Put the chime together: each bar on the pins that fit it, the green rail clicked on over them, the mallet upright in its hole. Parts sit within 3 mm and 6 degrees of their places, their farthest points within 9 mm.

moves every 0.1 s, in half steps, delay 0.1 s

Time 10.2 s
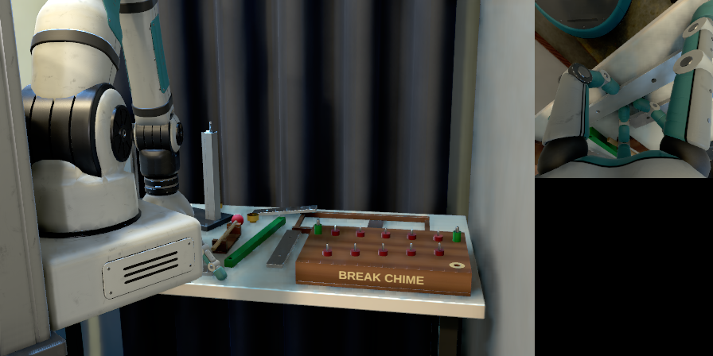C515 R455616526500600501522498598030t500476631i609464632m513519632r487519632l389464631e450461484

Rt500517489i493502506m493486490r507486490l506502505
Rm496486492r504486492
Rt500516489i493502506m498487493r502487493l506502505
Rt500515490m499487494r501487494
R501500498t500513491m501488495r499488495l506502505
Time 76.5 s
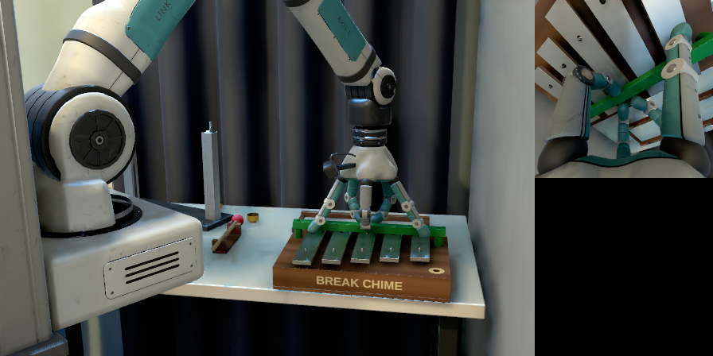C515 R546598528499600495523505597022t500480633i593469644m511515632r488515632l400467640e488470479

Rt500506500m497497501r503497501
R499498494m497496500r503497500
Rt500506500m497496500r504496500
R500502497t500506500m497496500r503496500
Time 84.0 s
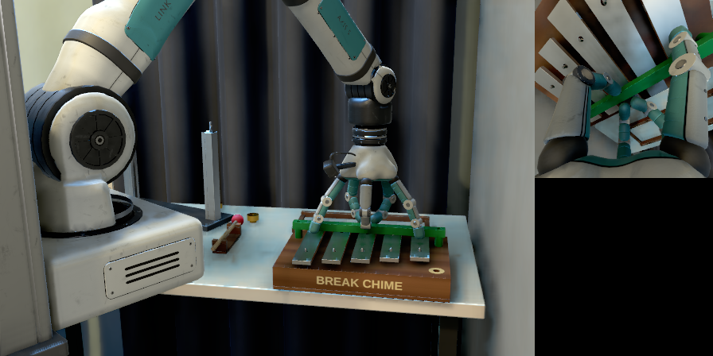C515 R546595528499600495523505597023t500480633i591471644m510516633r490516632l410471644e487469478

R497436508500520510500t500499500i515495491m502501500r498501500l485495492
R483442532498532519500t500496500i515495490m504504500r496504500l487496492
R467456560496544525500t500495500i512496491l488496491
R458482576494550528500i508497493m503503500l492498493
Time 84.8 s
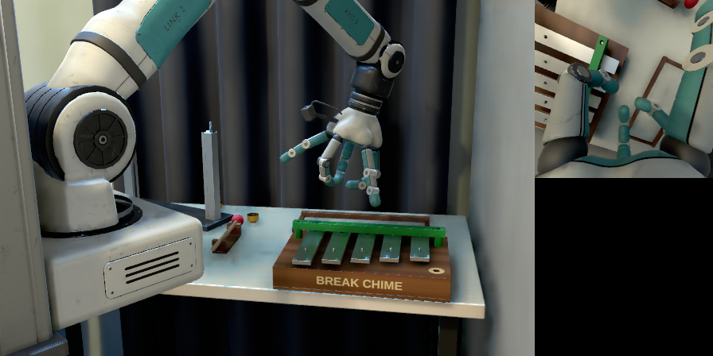C515 R532585550465594496568528568034t500475633i612464630m515520633r486520632l389464631e491477486

R429522572482544527500
R419522565488530519500
R412520554493518512500i501500500
R405520544
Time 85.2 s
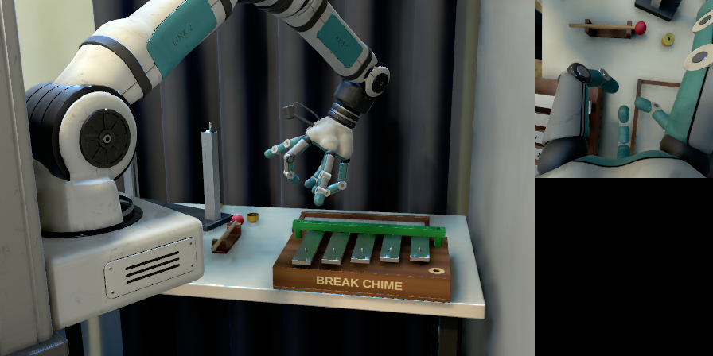C515 R514590567449586497577547542034t500475633i613464629m515520633r485520632l389464631e490488498

R401522536
R404524528
R413528523
R437534518
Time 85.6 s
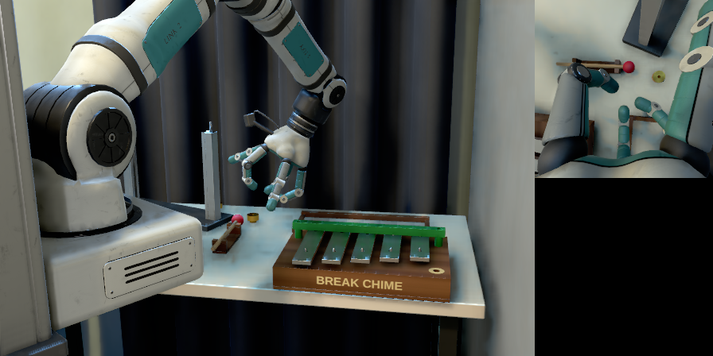C515 R493596574448585498577548542034t500475633i613464629m515520633r485520632l389464631e482487502

R460538510
R482538504
R494530498
R500516497
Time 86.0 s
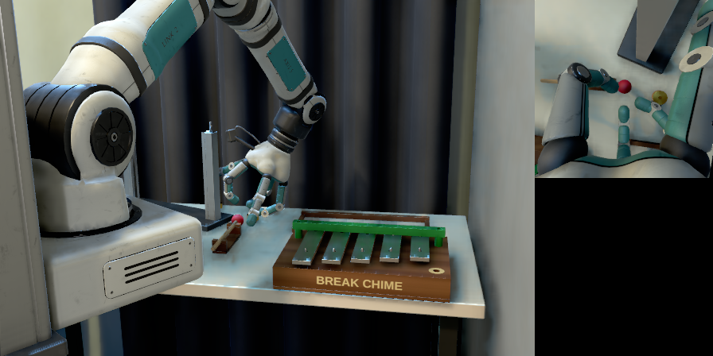C515 R488604576448585498577548542034t500475633i613464629m515520633r485520632l389464631e481490505

hold
hold
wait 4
R494506498498502499500
R487516498
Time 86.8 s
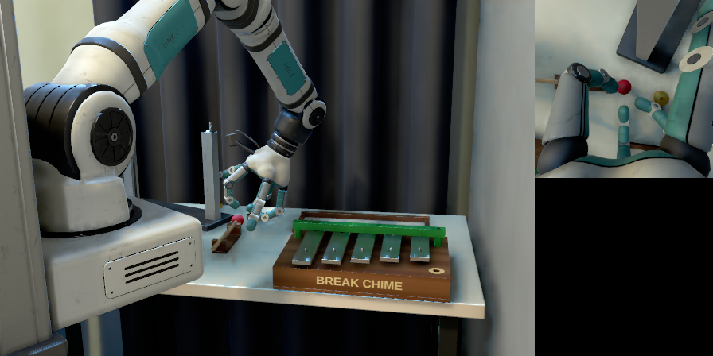C515 R488605576448585498577548542034t500475633i613464629m515520633r485520632l389464631e481490506

R484520498498502499500
R487518498
R491516496
R494512495
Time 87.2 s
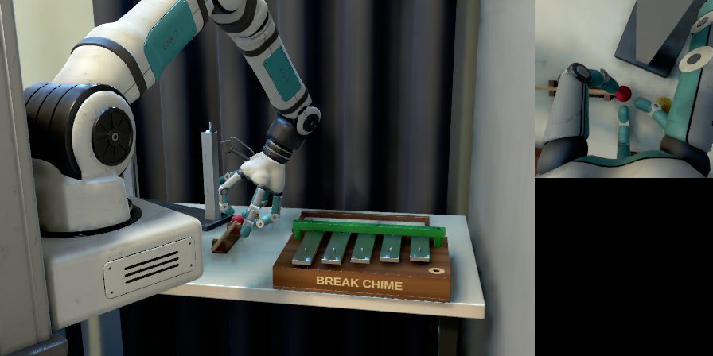C515 R485609576449586498578548540034t500475633i613464629m515520633r485520632l389464631e480492507

hold
R497500498
Rt500502500m499499500r501499500
Rt500505500m497496500r503496500
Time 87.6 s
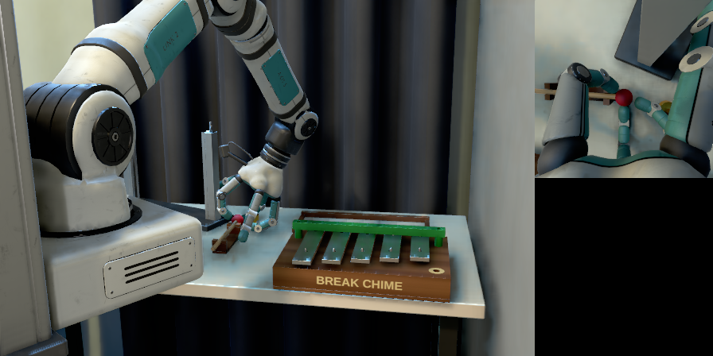C515 R484611576449586498578548540034t500475633i613464629m515520633r485520632l389464631e480492507

Rt500505500
Rt500505500m497496500r503496500l499499498
Rt500505500m497496500r503496500
Rt500505496i499500501m497496497r503496497l499500499
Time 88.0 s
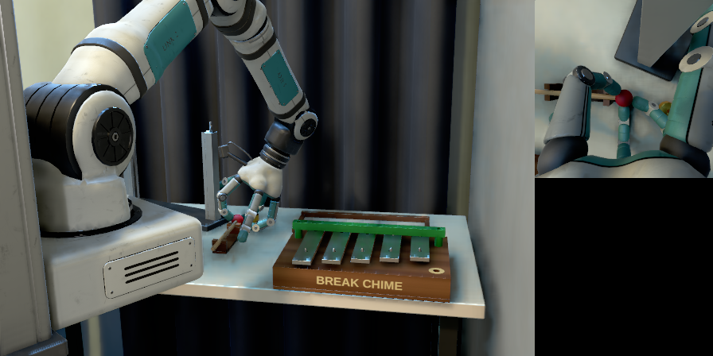C515 R484611576449586498578548540025t500480633i613464629m512517633r488517633l389464631e480492507

Rt500510492i496501503m494492493r506492493l501501501
Rt500512489i494502506m493490490r507490490l503501503
Rt500510492i494502505m494491493r506492493l505502504
Rt500511493i494502505m494491494r506491494l505502504
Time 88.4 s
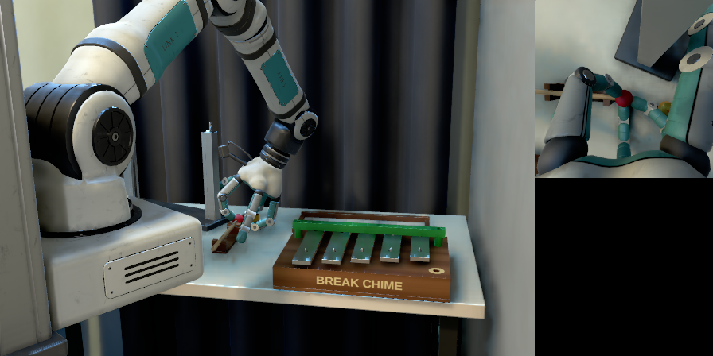C515 R484611576449586498578548540020t500482631i609465632m511515631r489515631l393465635e480492507

Ri494502505l505501503
Rt500510493i494502505l505502504
Ri494502504m494492494r506492494l505502503
R501496498t500509494i497501502m495493495l505501503
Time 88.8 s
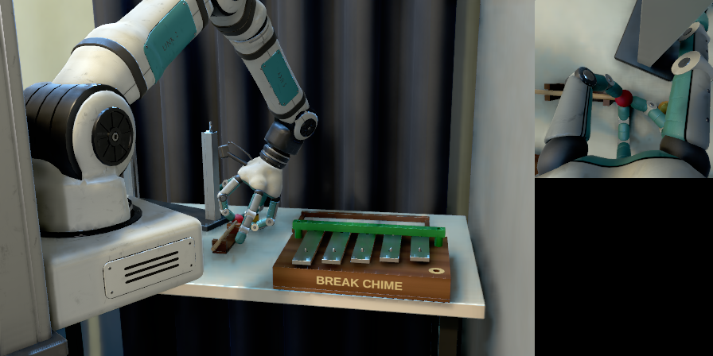C515 R484611576449586498578548540020t500483632i603467638m510515632r489515632l399467639e480492507

R501484498t500508494i498500501r505493495l502500501
R500470497i497501502l503501502
R500454497r505494495
R501440498m495494495
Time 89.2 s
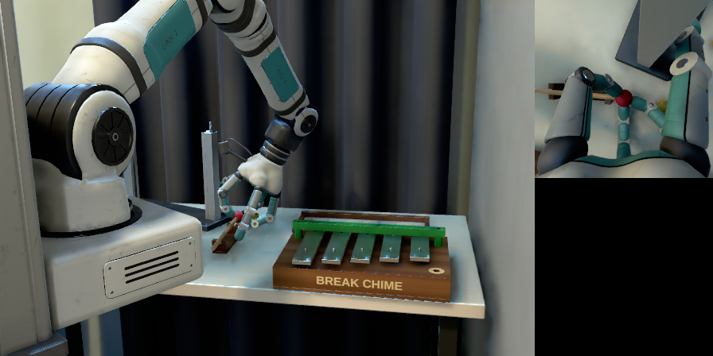C515 R484607576449586498578548540020t500482632i598468641m511514632r489515632l404469642e479489506

R502422497t500507495l501500500
R509408494
R531406488500500497500
R555412484502504491500m495494496l502501501
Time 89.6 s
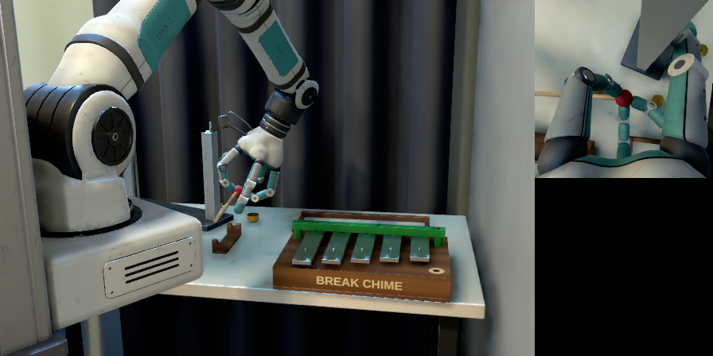C515 R485593576449586498578548540020t500482632i596469642m511514632r490515632l406469643e477483501

R572426477508512476500
R582438471513516462500l503501502
R582450471515518454500
R580462473516518452500
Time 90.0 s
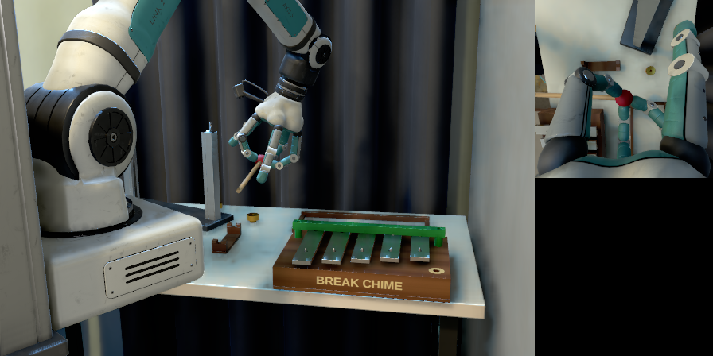C515 R502575571468594508589528535020t500482632i596469642m511515632r490515632l408470644e474468487

R576470475516518455500
R572474477518516456500l499500499
R567476478518512459500
R562478477519510462500l500500499
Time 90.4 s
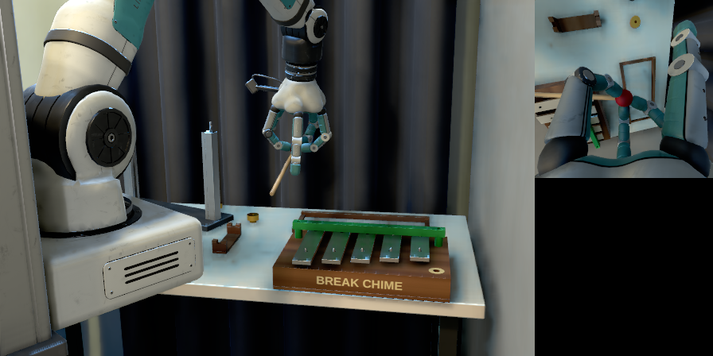C515 R519570567502597522597493525020t500482632i596469642m511515632r490515632l409470645e469460476

R560478473520510463500l502500500
R559478472521508466500
R554478468521506468500
R552480464523506470500
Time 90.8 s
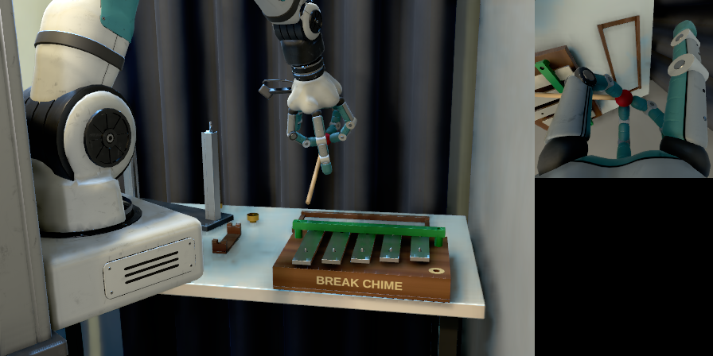C515 R531565562525591534593468516020t500482632i596469642m511515632r490515632l410471644e466456469

R550480460523504472500
R547478458524504475500
R542478454524502478500
R540480450524502481500
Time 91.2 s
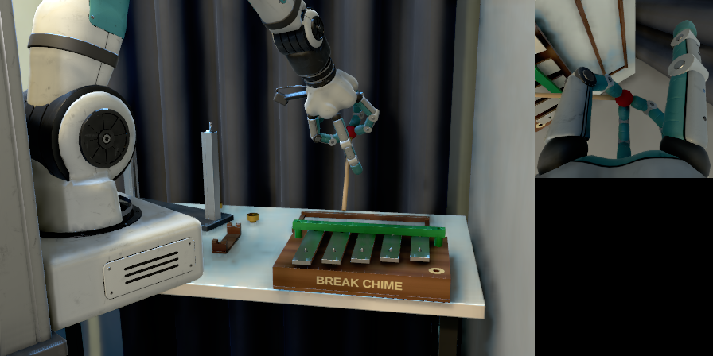C515 R543561555544577547585448506020t500482632i596469642m511515632r490515632l411471644e463453462

R539480444525502484500
R537478440526500485500
R534478438527500488500
R530478437526500489500
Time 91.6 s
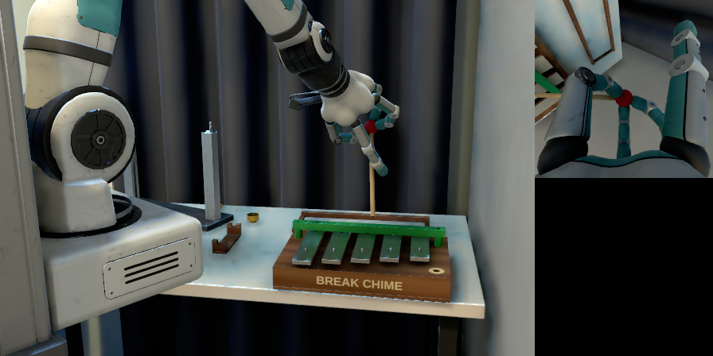C515 R551557545553561560578437495020t500482632i596469642m511515632r490515632l411471644e462452455

R525480434526500492500
R524480431528498493500t500507496m495495495r503494496l500501501
R524478428528498493500
R523478425528500496500
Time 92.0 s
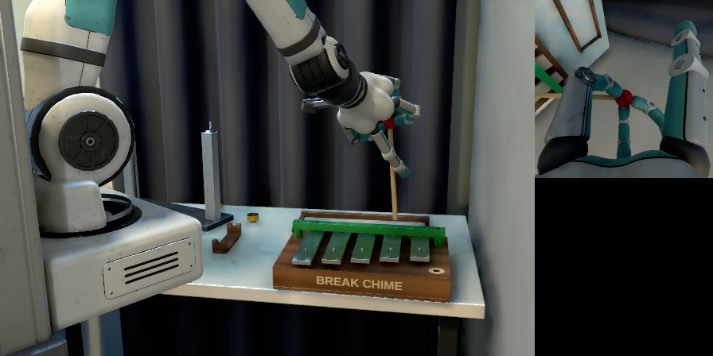C515 R557551529555542572574435481020t500482632i596469642m511515632r489515632l410471645e462451449

R523478422530500497500
R525478416528500499500
R528478409528500499500
R530482403527502500500
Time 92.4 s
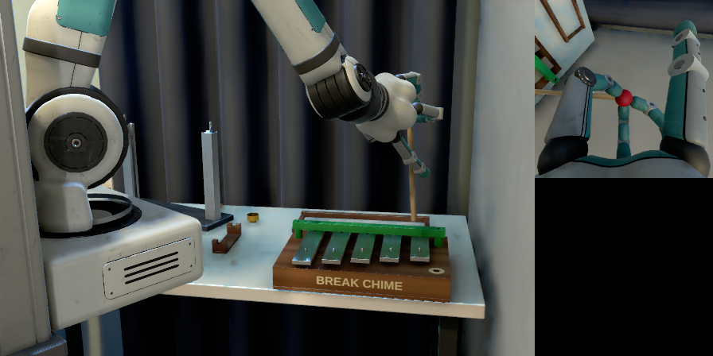C515 R562547515556527578573439470020t500482633i596469642m510514632r489514632l411471645e465451446

R531498406520502500500
R527514418512502501500
R517536448
R506550479
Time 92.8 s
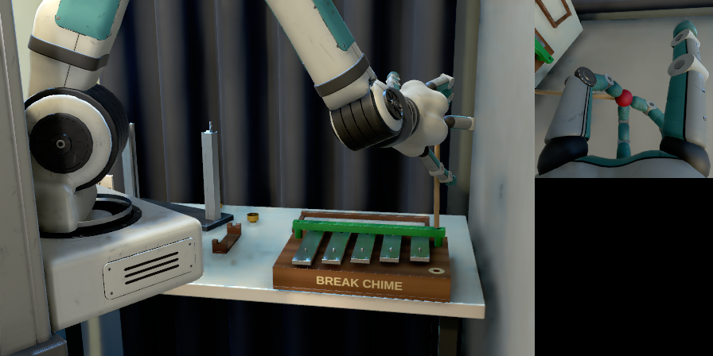C515 R568546495556516581573444460020t500482633i596469642m510514632r489514632l411471645e474453441

R500548497
R500534500
R500516500t500507495m496495497r504495496
R498504499
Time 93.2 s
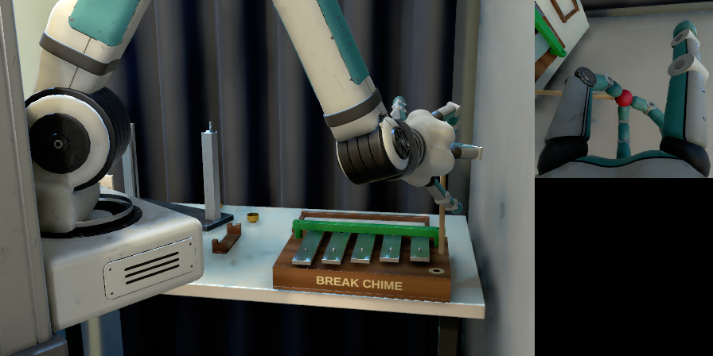C515 R569556493557516581573445460020t500482633i596469642m510514632r489514632l411471645e484458441

hold
hold
hold
hold
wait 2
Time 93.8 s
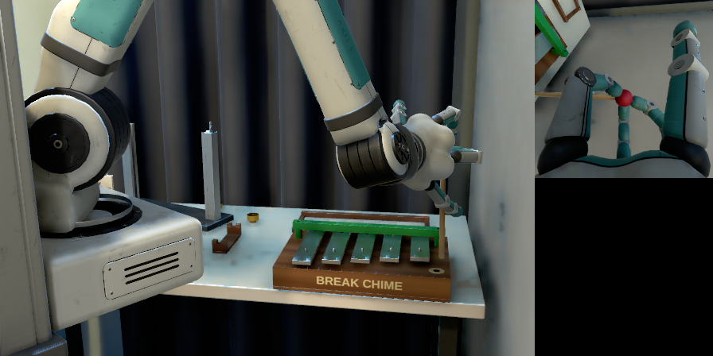C515 R569556493557516581573444460020t500482633i596469642m511515632r489515632l411471645e484458441

hold
hold
hold
R497498500
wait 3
R498508499503500500500
R497518498503500502500
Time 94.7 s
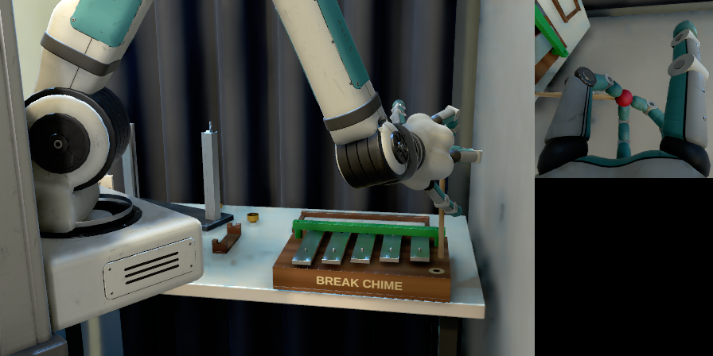C515 R569556493557515581573444460020t500482633i596469642m511515632r489515632l411471645e485458441

R498522499505500504500
R498520499
R498518499502502501500
R498514499
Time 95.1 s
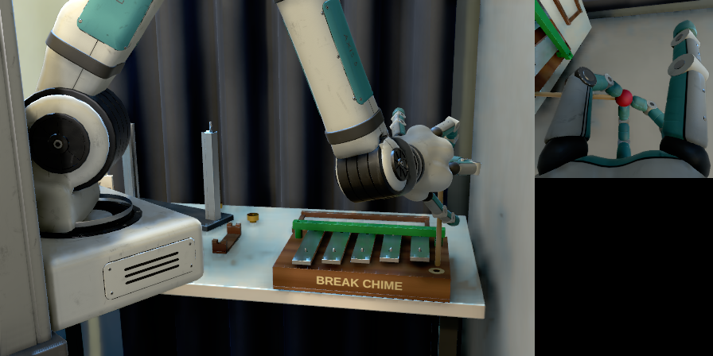C515 R569561493557514581574447458020t500482633i596469642m511515632r489515632l411471645e490461441

hold
hold
R498498499
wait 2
R498506499
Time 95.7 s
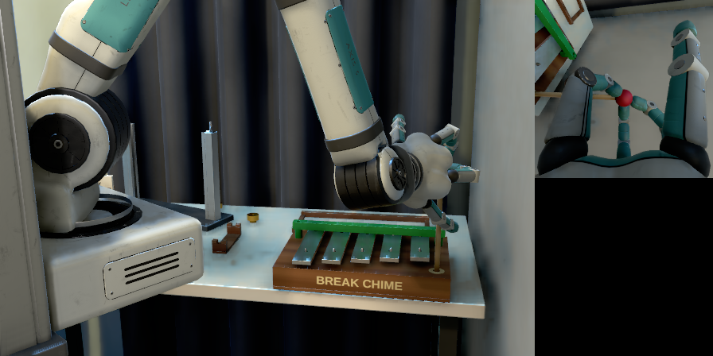C515 R569563493557514581573447458020t500482633i596469642m511515632r489515632l411471645e490461441

R498512499501500498500
R498514499502500497500
R498514499504500495500
R500516500504500495500
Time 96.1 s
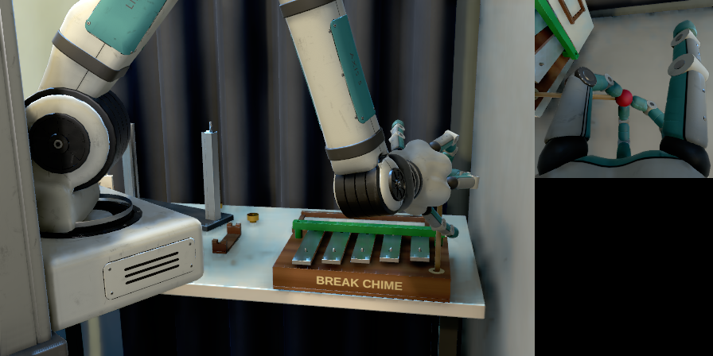C515 R569565493557513581573446457020t500482633i596469642m511515632r489515632l411471645e493463441

R500516500504500495500
R498516499504500495500
R498514499502500494500
R498512499
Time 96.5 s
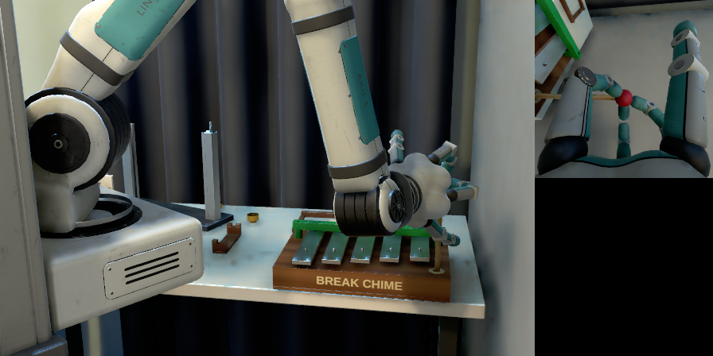C515 R569569493558508581570445456020t500482632i596469642m511515633r489515632l411471645e500468441

R500510500502500497500
R500506500
hold
hold
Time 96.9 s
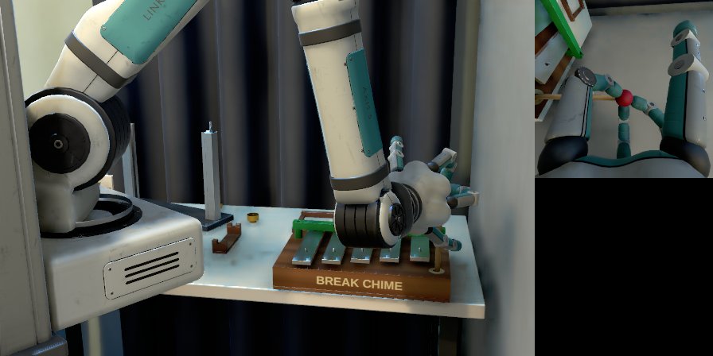C515 R569571493558507581570444455020t500482632i596469642m511515633r489515632l411471645e502470441

Rt500505497m496496496r503496498
Rt500502499m499498499r501499499
Rt500499500m501500500r499500500
hold
Rm500500499r499500499
Rt500499499m500501499r499501499
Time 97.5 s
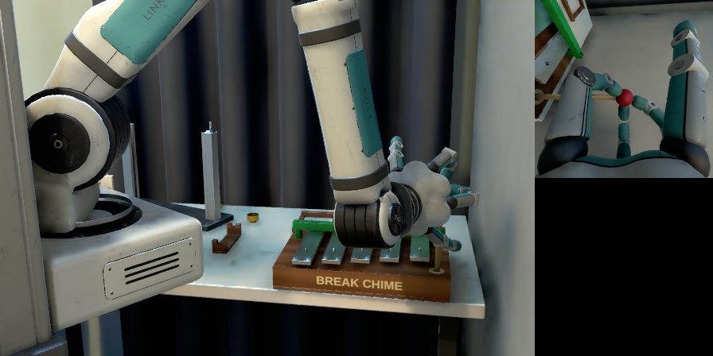C515 R569571493558507581570444455024t500481633i596469642m512516633r488516632l411471645e502470441

R498498499
Rt500497500m501502500r499502500
Rt500498500
Rt500497500i501500499m502503500r499502500l498499499
Rt500498500i509497494m501502499r499502500l488496493
Ri513496491r499501501l484494490
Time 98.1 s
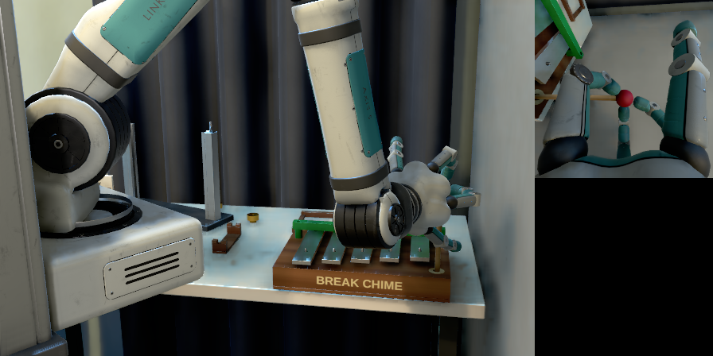C515 R569571493558507581570444455030t500477632i596469642m514519633r487518632l409471645e502470441

Rt500498501i512496490m501501500r499502501l484495489
Ri508497493r499502500l488496491
Rt500498500i507498494l492497493
Rt500497500i506498494m502502500r498502500
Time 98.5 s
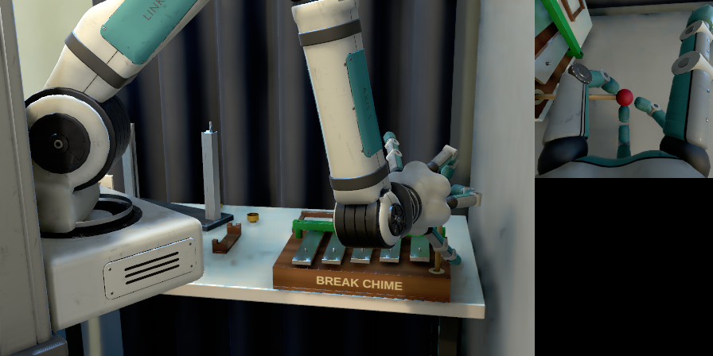C515 R569571493558507581570444455034t500475633i610465632m515520633r486520632l389464631e502470441

Rt500498500i503499497l498499498
Rm501501500l496499496
Rl496499497
hold
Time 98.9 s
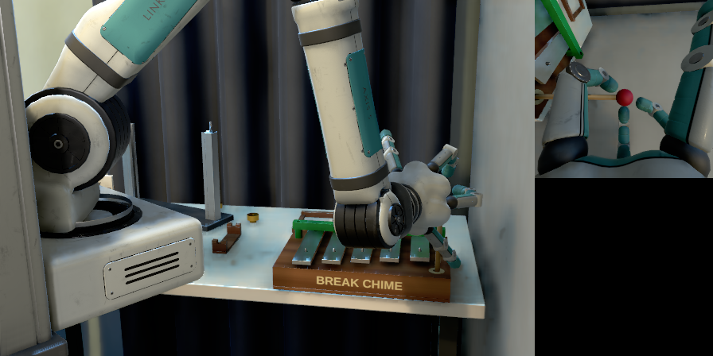C515 R569571493558507581570444455038t500473633i613464629m516522633r484522633l388464630e502470441

Rl499500499
hold
hold
R495498494
R490498487499500502500
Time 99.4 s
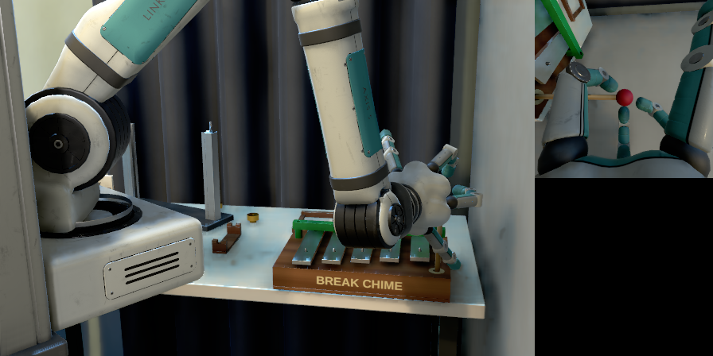C515 R569571493558507581570444455038t500473633i613464629m516522633r484522633l387464629e502470441

R484496481
R481496476497500500500t500498500m501501500r499501500
R476496469496500502500t500495500m503504500r497504500
R470494467496498502500t500492504m505507504r495507504
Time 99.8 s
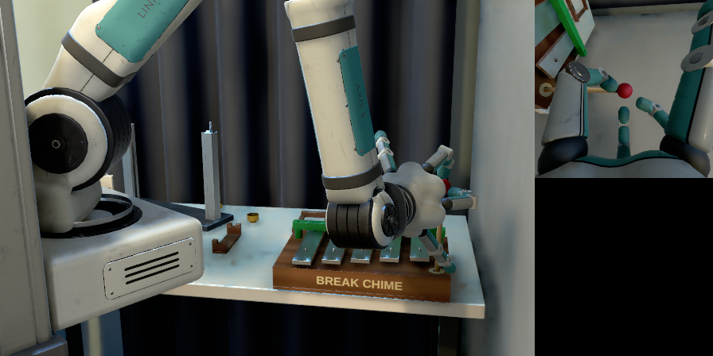C515 R566571489558509581570444456040t500472633i613464629m516522633r484522633l387464629e500468439

R460494470496498502500t500491508m506509509r494509509
R456494475495500504500t500491510m505507509r495506509
R462494481t500494507m504506508r496506508
R471496488499500502500t500497504m503504505r497504505
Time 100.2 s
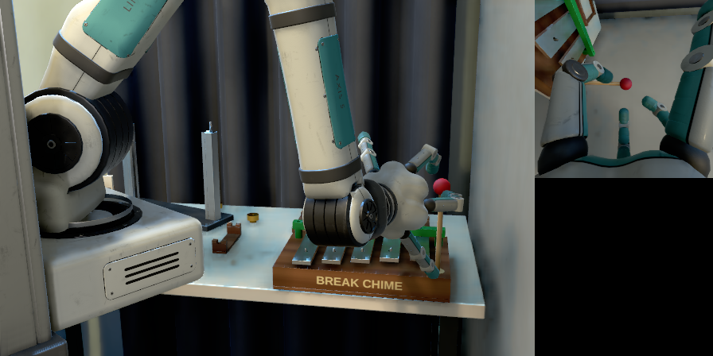C515 R557570483557513581572444458063t500460642i613464629m523532642r477532642l387464629e495464435

R484500495
R494498498
hold
Rt500498501
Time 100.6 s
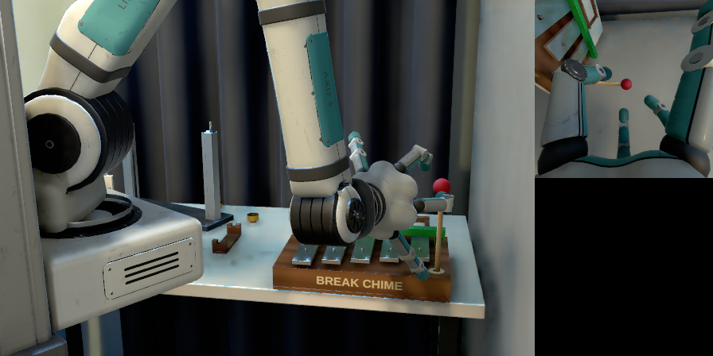C515 R555570482557513581572444458069t500459645i613464629m526535646r474535645l387464629e493463434

hold
hold
hold
hold
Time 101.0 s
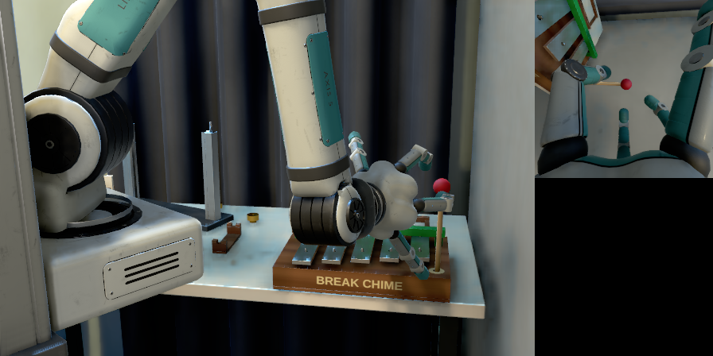C515 R555570482557513581572444458071t500457646i613464629m526535646r474535645l387464629e493463434

hold
hold
hold
hold
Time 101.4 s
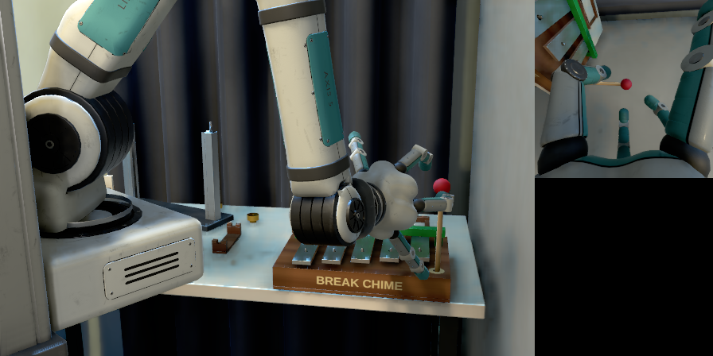C515 R555570482557513581572444458071t500457646i613464629m526535646r474535645l387464629e493463434

done
